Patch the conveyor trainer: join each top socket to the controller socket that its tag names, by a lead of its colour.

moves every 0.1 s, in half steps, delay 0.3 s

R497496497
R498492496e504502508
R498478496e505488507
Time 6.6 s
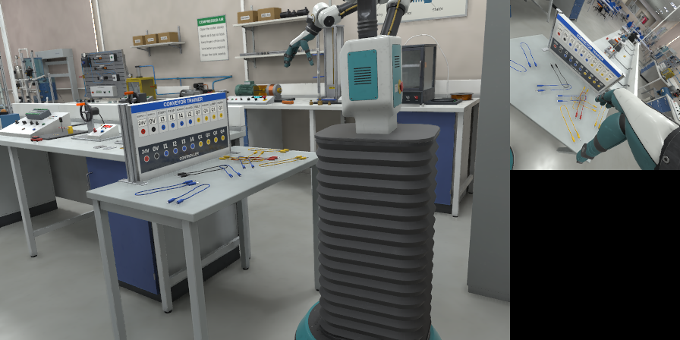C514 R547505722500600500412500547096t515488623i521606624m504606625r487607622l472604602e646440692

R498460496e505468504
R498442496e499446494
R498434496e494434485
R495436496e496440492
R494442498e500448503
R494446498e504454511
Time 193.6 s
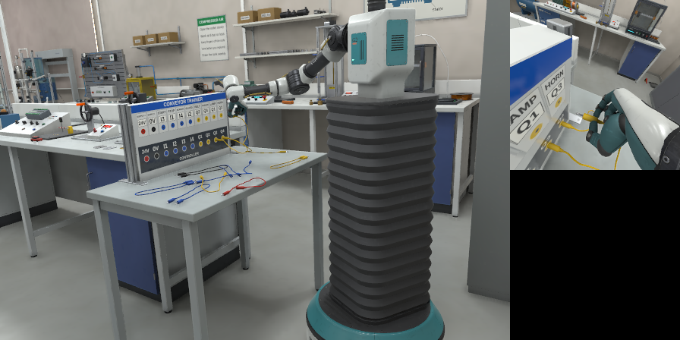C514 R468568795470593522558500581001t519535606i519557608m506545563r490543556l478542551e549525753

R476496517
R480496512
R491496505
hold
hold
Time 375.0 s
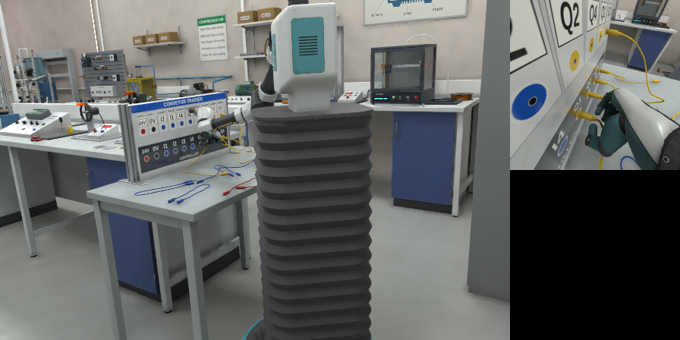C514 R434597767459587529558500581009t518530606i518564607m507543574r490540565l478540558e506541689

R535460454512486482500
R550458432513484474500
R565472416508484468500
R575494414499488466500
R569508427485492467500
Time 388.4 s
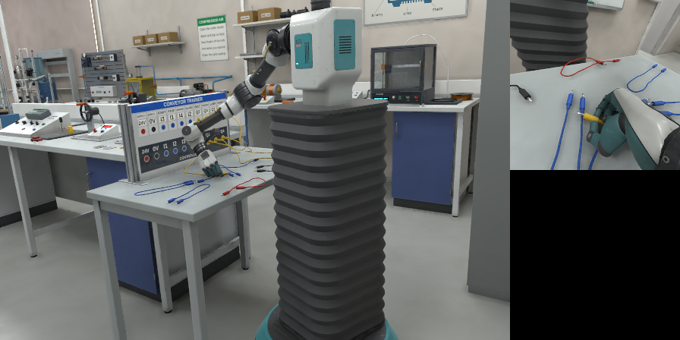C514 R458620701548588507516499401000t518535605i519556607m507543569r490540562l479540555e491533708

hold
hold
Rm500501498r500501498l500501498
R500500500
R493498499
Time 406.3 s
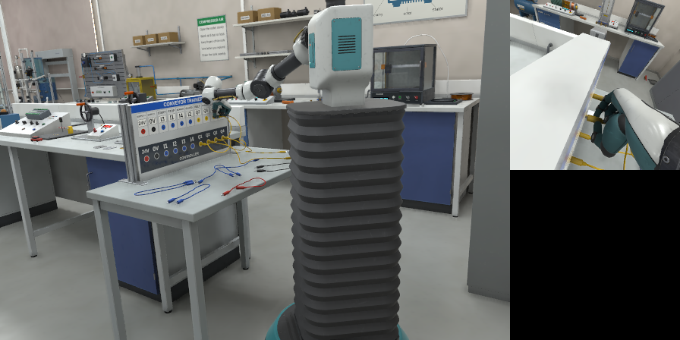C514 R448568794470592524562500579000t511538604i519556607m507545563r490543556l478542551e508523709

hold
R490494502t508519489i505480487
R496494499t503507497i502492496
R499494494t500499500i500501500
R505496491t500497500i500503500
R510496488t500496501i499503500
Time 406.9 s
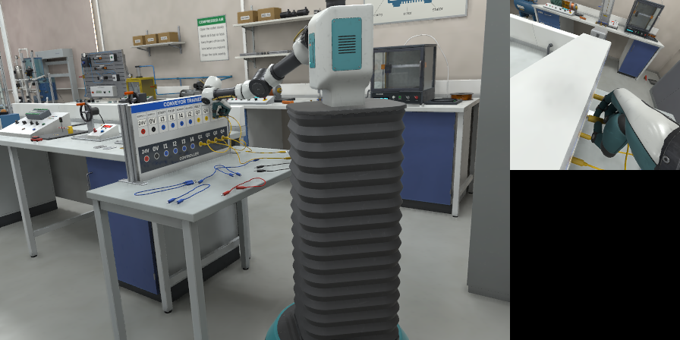C514 R448568794469592524562500579000t511538604i519556607m507545563r490543556l478542551e507523708

R518498481498496499500
R523496478500494500500t500499500
R525498479500494500500t500501499i500500499
R517496485
R509496492
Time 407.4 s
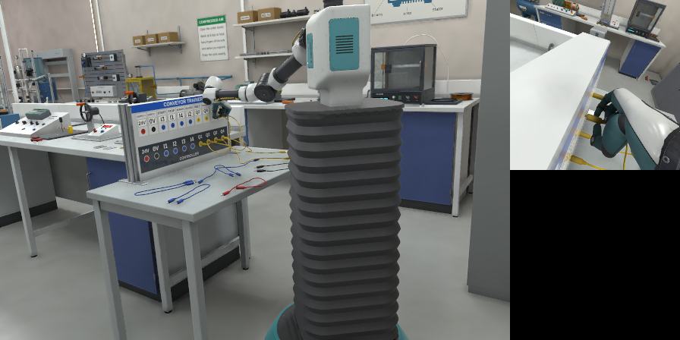C514 R449568793469592524561500580004t511533605i518560608m507545563r490543556l478542551e514527711

Rt503500501i499501500m500499505r500500503l501498502
Rt505499502i500502501m500499506r500499504l500499503
Rt505499502m500500506r500498507l501498505
Rt504504501i500496500m499500508r500498508l501499507
Ri500495500l501499505
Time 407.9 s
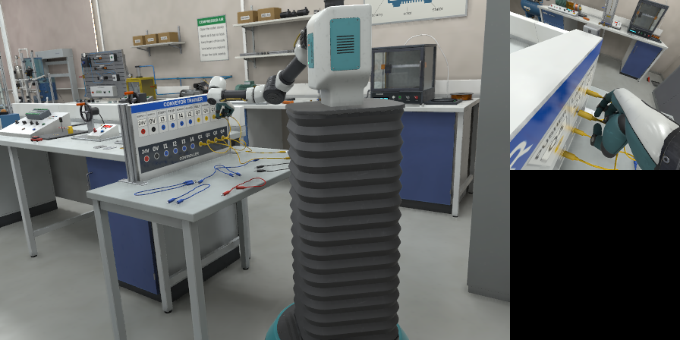C514 R452568790468592523558500581003t511534604i518560607m507545563r490543557l478541552e521530714

R504496495i500495500
Rt501502500i501495500m500500501
R503496497i501495500
Rt500501500i500500499
R498496499t501504497i501494496m500500499r500500499l500500499
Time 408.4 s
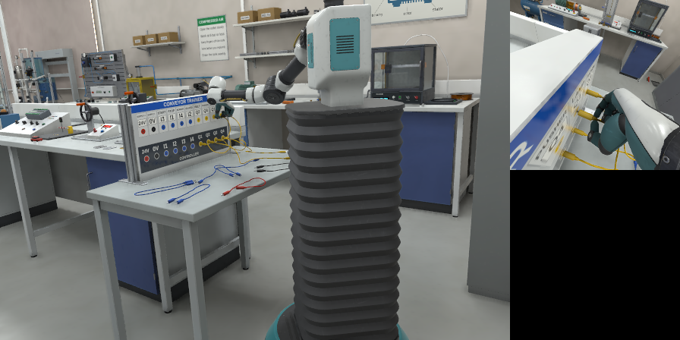C514 R452568790468592523558500581000t517537606i518558608m506544574r490540566l479539559e521530714

R496496499t501511493i502487492m500500497r500500497l500500497
R494494501t502516490i503483490l501500497
R490494502t502514491i503485491m500500497r500500497
R485494503i502484490m500500497r500500497l501501498
R481494505t503515491m500500497l501501498
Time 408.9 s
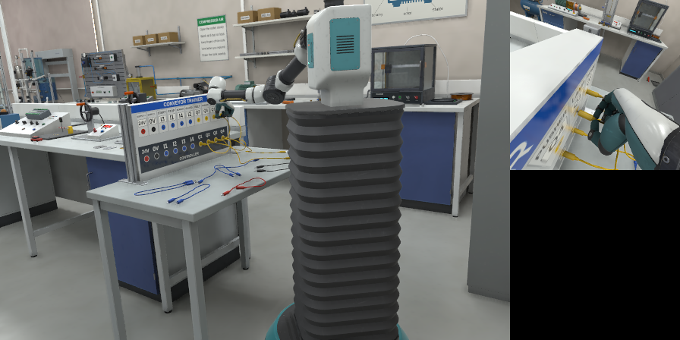C514 R452568790468592523559500581000t517538606i519555607m506544573r490540565l478539558e520530713

R479492506m500500497r500500497l500500498
R478492508i503484490m500500497r500500497l500500498
R479496506
Rm500500497r500501497l500501498
hold
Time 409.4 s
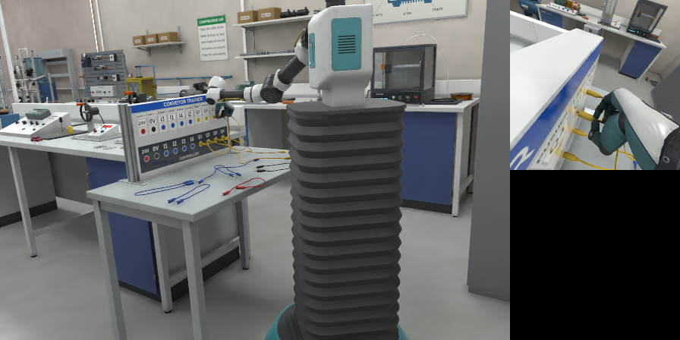C514 R451568791469592523559500581000t517539605i519554608m506544568r490540561l479540555e517529712

R482496503
Rm500501498r500501499l500501499
hold
R487496500
R494498498r500501499
R499498494
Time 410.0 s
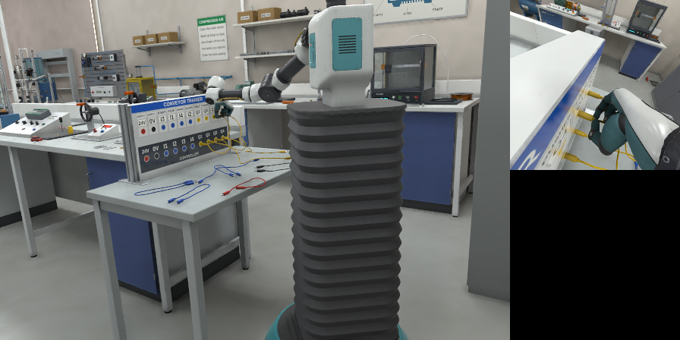C514 R451568791469592523559500581000t517539605i519554608m506545563r490541557l478541552e515528711

R505500491
hold
hold
hold
Rr499501500
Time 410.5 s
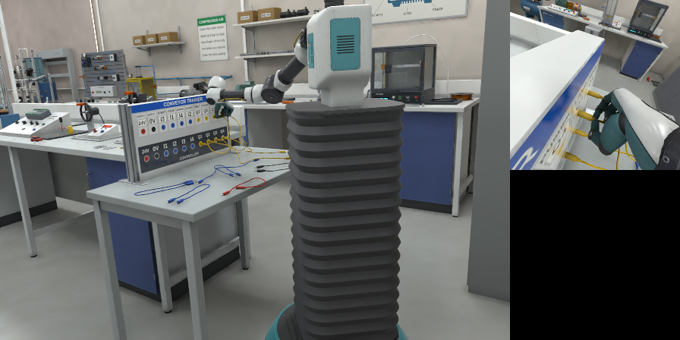C514 R451568791468592523559500581000t517539605i519554608m506545563r490542556l478542551e519529713

Rt501510494i502490493m500499502r500500502l500499501
R502498494t501499500i500501498m500499506r500499503l501498503
R502496494t500492501i499509500m500497509r500498507l501498507
R503492493t500491502i499510500m500500509r500499505
R505486494t499492501i498509500
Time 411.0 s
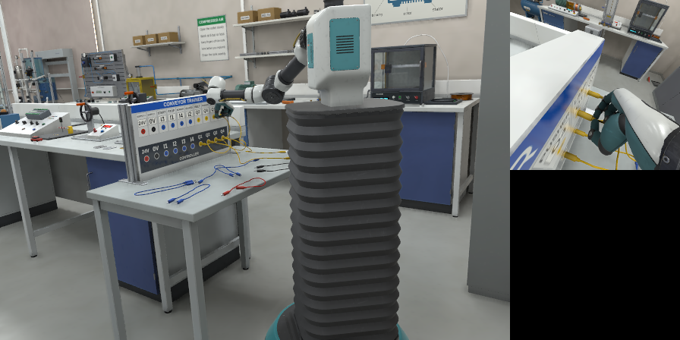C514 R451568791468592523559500581000t518539606i519554608m506544564r490542557l478541552e520530713

R509476495i499503500m500500502r500500502l500500502
R512472492501498498500t500499499m500500501r500500502
R517470485508494496500r500500502l500500501
R520470475515490491500t500501500i500499500
R529472461523484485500r500499501
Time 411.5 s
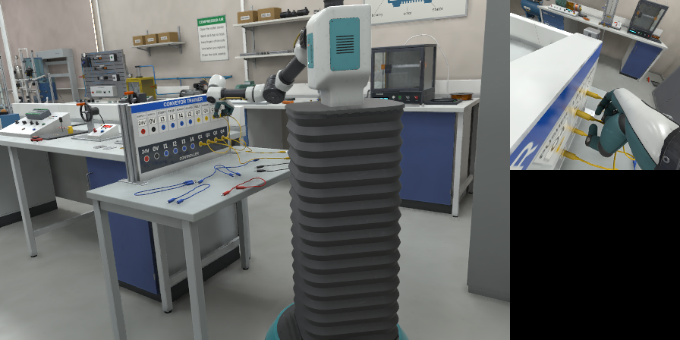C514 R452566790468592523558500581009t517530607i518565607m506543574r490541564l479539559e521530714

R536470452526480480500r500499501
R545476444527478476500
R551482443524478473500
R555496447518480468500
R558510454512480463500
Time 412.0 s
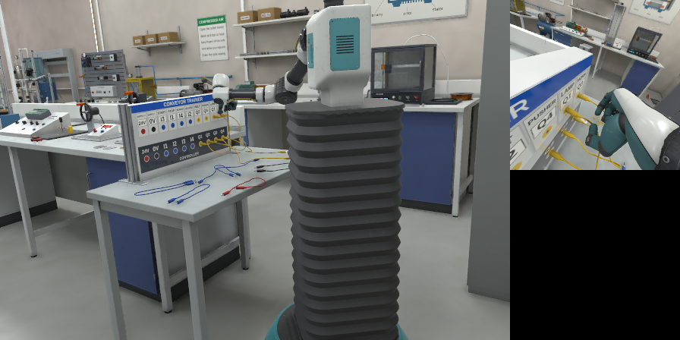C514 R458560783475591534548481586008t517530606i518564608m506543574r490540566l478539559e533532718

R552522465506480461500
R544528474500480462500
R535528482497478462500
R528526487495478462500
R523524490490478464500
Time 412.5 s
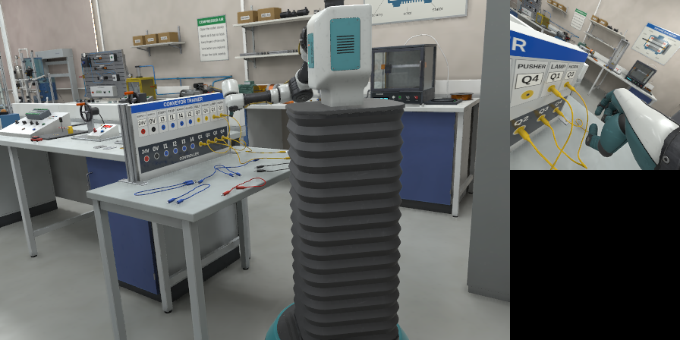C514 R471561773493591542525461589008t517530606i518564608m506543574r490540566l478539559e549531723

R520524491486480463500
R520526488486480463500
R520526485486480463500
R522528482485482465500
R525526482482482465500
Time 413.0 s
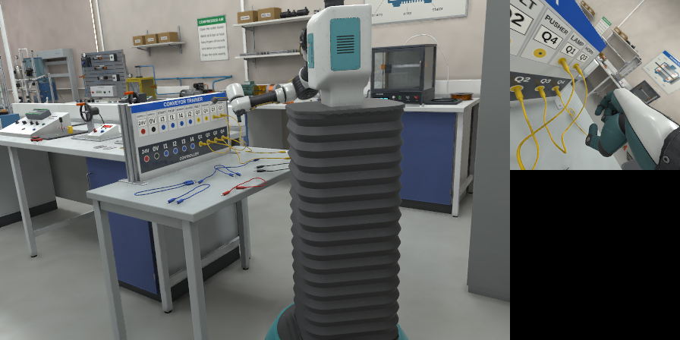C514 R479568770514592536497464593008t517530606i518564608m506543574r490540566l478539559e554529725

R526524480482482465500
R526522480482482465500
R525524479482482465500
R526524477479482465500
R526522477479480465500
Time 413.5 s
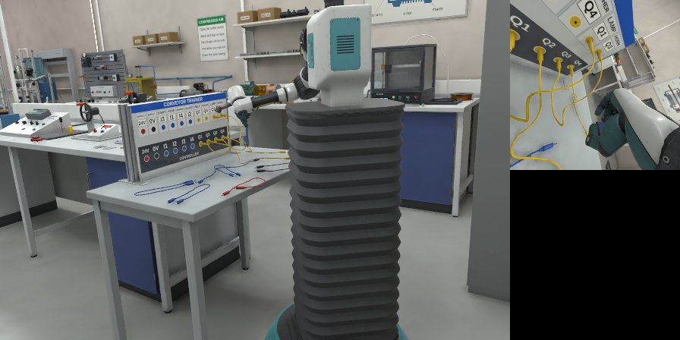C514 R485575766536589528474480594008t517530606i518564608m506543574r490540566l478539559e556528725

R527520476481480467500
R527522476480480468500
R529522474478480467500
R529522477477480468500
R529522474477480468500
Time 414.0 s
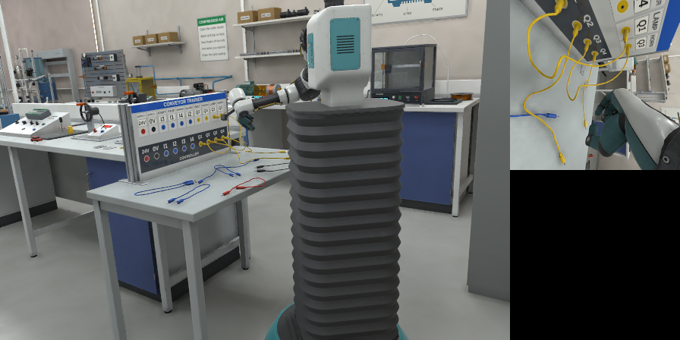C514 R492581761556580522457505590008t517530606i518564608m506543574r490540566l478539559e556530725

R527520476477480471500
R527520476477478471500
R527520476476478473500
R529522474474478471500
R529522474473478473500
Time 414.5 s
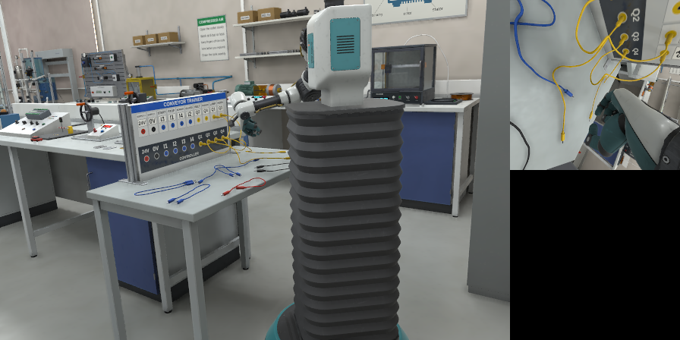C514 R500586756572567519448534578008t517530606i518564608m506543574r490540566l478539559e558532723

R529522477473478473500
R528520479473478476500
R526520477475480477500
R522516479478482482500
R517512485483486486500
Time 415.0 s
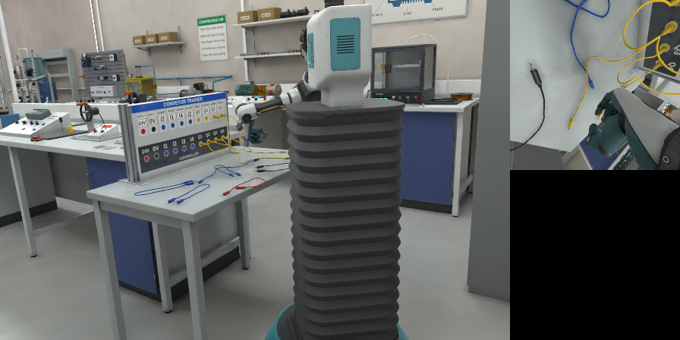C514 R507592751582554521446561558008t517530606i518564608m506543574r490540566l478539559e559534722

R509506492
hold
hold
R500496497500500500500
hold
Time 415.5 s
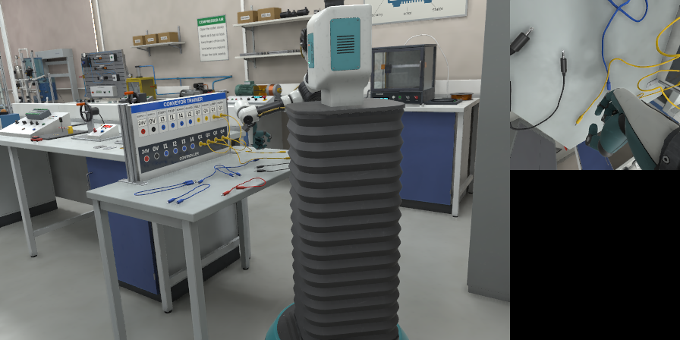C514 R511595747585547523448574542008t517530606i518564608m506543574r490540566l478539559e560535721

B499499501
B495495505
B489489510
B483483515
B479478519
B476474523
B474472526
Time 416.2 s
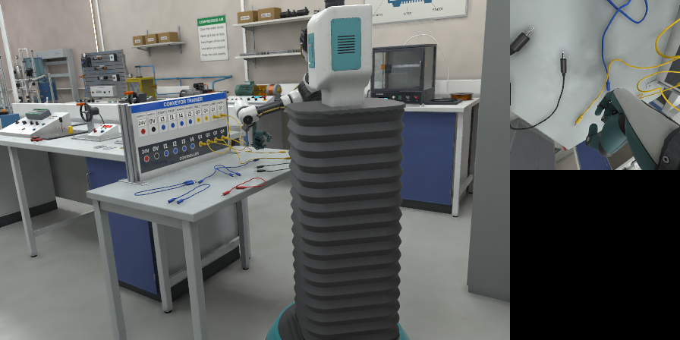C514 R511595748585546525447574542008t517530606i518564608m506543574r490540566l478539559e561535723

B473472526
B473473525
B475474523
B479477520
B483482516
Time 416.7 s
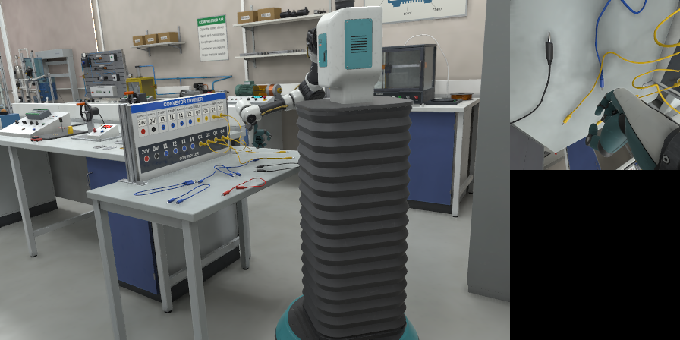C514 R511595759583547531444574537008t517530606i518564608m506543574r490540566l478539559e562535736

B488488512
B494494507
hold
hold
hold
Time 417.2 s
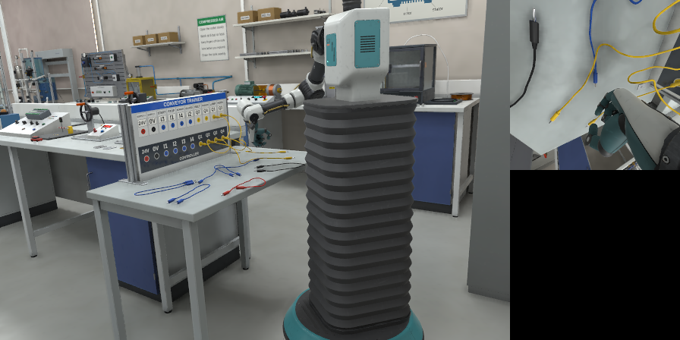C514 R511595767580547537442574533008t517530606i518564608m506543574r490540566l478539559e563535747

hold
hold
hold
hold
hold
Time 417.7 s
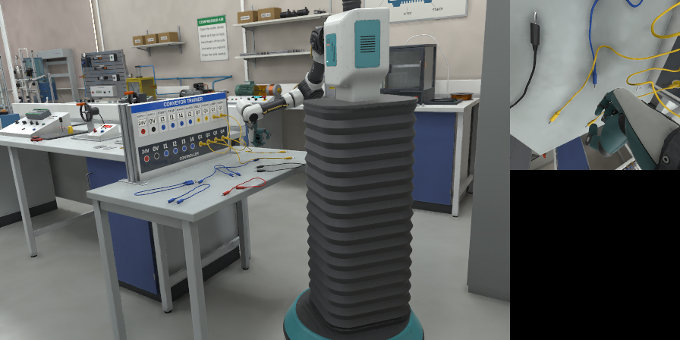C514 R510595766580547537442574533008t517530606i518564608m506543574r490540566l478539559e563535748

hold
R503498497495496496500
R503500497489490491500
R505500497480484486500
R507500495474482484500
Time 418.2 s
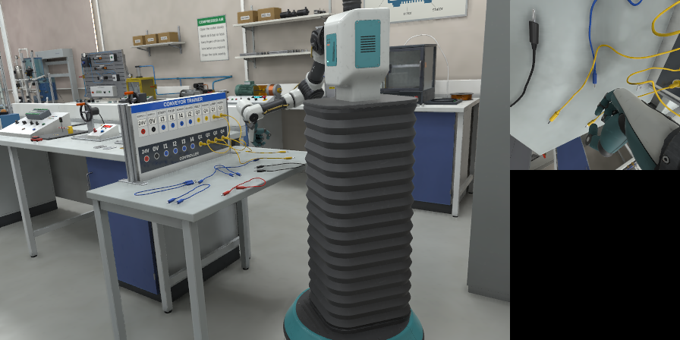C514 R510595766580547537441574533008t517530606i518564608m506543574r490540566l478539559e563535748

R509500495473480483500
R511500493470478483500
R509500495470476483500
R509500495467476484500
R509502495466478485500
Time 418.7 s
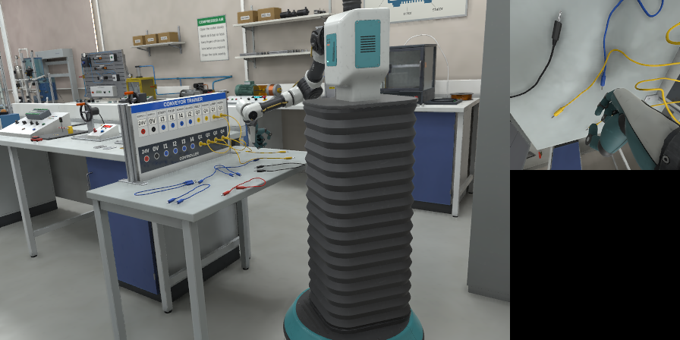C514 R512596766580544540447584514008t517530606i518564608m506543574r490540566l478539559e562532750

R509502495466478488500
R511502493466478488500
R511502493465478490500
R509500495463478491500
R511500496465478492500
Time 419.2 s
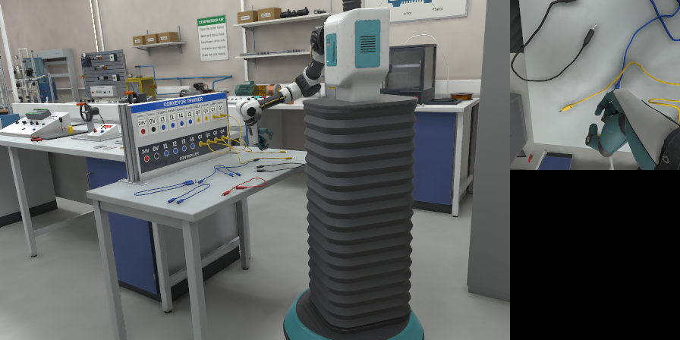C514 R514597765578545543459589481008t517530606i518564608m506543574r490540566l478539559e561528753

R511502496464480494500
R513502497464480497500
R513502497463482498500
R514500496462482500500
R514502496460482501500
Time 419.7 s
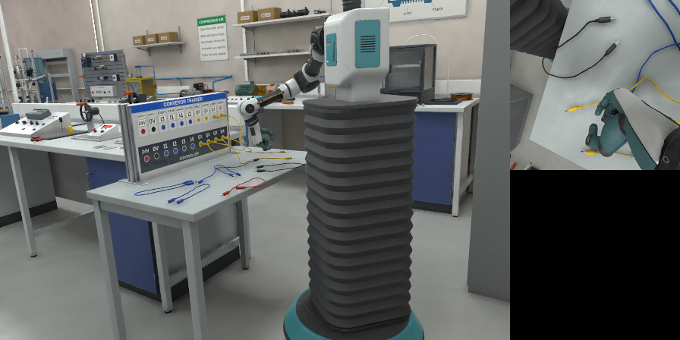C514 R516598764574552543472582450008t517530606i518564608m506543574r490540566l478539559e559523756

R513500497461482504500
R515502497462484505500
R514500496462486508500
R515500497462486508500
R515500497461486510500
